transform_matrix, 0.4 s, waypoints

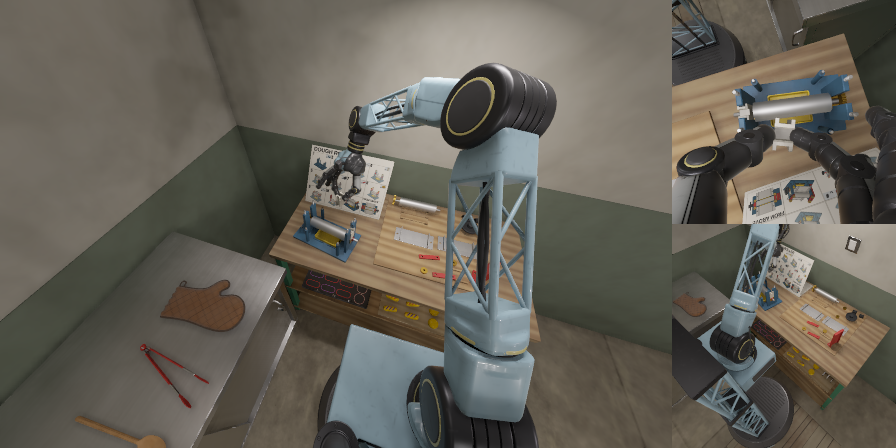R 647 406 1141, -36 15 -92, 39 92 0, 15, tips 0 -22 175, 30 95 176, 0 17 178, -30 94 176. Base. Head 17 52. Camera 13 248 1774, 59 17 -79, 29 -96 1
matrix: -0.847 0.391 -0.360 0.647 0.360 0.920 0.152 0.406 0.390 -0.001 -0.921 1.141; gripper: 0.015; thumb: 0.000 -0.022 0.175; index: 0.030 0.095 0.176; middle: 0.000 0.017 0.178; ring: -0.030 0.094 0.176
base: 0.000 0.000 0.000
head: 0.289 0.901

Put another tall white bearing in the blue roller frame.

matrix: -0.890 0.259 -0.376 0.641 0.238 0.966 0.103 0.522 0.390 0.003 -0.921 1.127; gripper: 0.000; thumb: 0.000 -0.014 0.173; index: 0.030 0.094 0.177; middle: 0.000 0.005 0.173
head: 0.287 0.901
